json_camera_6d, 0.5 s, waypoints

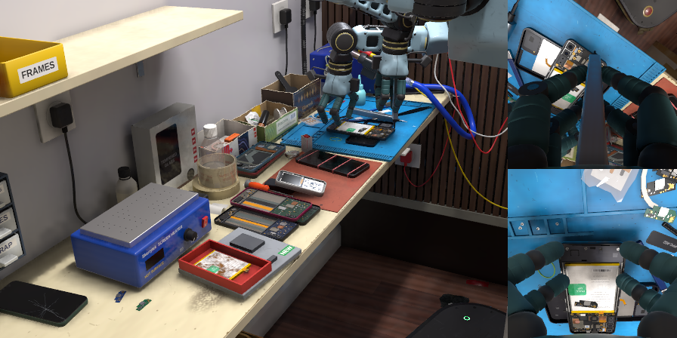R 216 -125 1716, 0 89 45, 53 -38 76, 47, tips 19 -32 116, 19 31 115, -19 32 115, -19 -31 115. L 326 -156 1608, -4 90 43, 5 44 -90, 7, tips 18 13 131, 19 -10 131, -19 -5 130, -19 5 130. Base. Camera 645, -5 -91 -42
{"right": {"position": [0.216, -0.125, 1.716], "rotation": [-0.851, -0.234, 0.470, 0.525, -0.380, 0.761], "gripper": 0.047, "thumb": [0.019, -0.032, 0.116], "index": [0.019, 0.031, 0.115], "middle": [-0.019, 0.032, 0.115], "ring": [-0.019, -0.031, 0.115]}, "left": {"position": [0.326, -0.156, 1.608], "rotation": [0.998, 0.009, 0.063, 0.053, 0.436, -0.898], "gripper": 0.007, "thumb": [0.018, 0.013, 0.131], "index": [0.019, -0.010, 0.131], "middle": [-0.019, -0.005, 0.130], "ring": [-0.019, 0.005, 0.130]}, "base": [0.000, 0.000, 0.000]}

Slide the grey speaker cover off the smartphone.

{"right": {"position": [0.197, -0.126, 1.727], "rotation": [-0.848, -0.184, 0.496, 0.527, -0.381, 0.760], "gripper": 0.054, "thumb": [0.019, -0.034, 0.118], "index": [0.019, 0.035, 0.118], "middle": [-0.019, 0.035, 0.118], "ring": [-0.019, -0.035, 0.117]}, "left": {"position": [0.284, -0.152, 1.639], "rotation": [0.998, 0.007, 0.062, 0.053, 0.442, -0.895], "gripper": 0.000, "thumb": [0.018, -0.002, 0.125], "index": [0.021, 0.015, 0.116], "middle": [-0.019, 0.015, 0.117], "ring": [-0.019, -0.015, 0.117]}, "base": [0.000, 0.000, 0.000]}
